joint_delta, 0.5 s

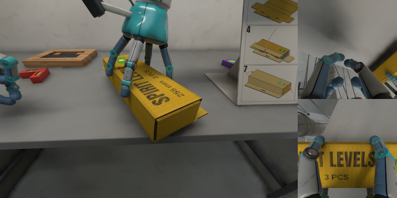R joints 93 51 -89 117 -84 59 -62, 379 -91 71, -4 25 -97, 81 -56 -18, 122, tips 0 -66 125, 65 0 125, 0 69 124, -69 0 124. L joints 68 58 -66 107 -78 67 43, 426 147 58, -11 -44 -89, 97 -25 0, 6, tips 0 0 123, 17 0 125, 0 -20 91, -19 0 91. Torso joints 379. Base. Head -21 36. Camera 159 -31 185, 75 -29 -59, -36 -93 0

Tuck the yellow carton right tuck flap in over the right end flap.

R475460539414590600061484t500521503i467500503m500463504r537500504 L500497499498498499500501t500500500i500500500m500500500r500500500 B500500500
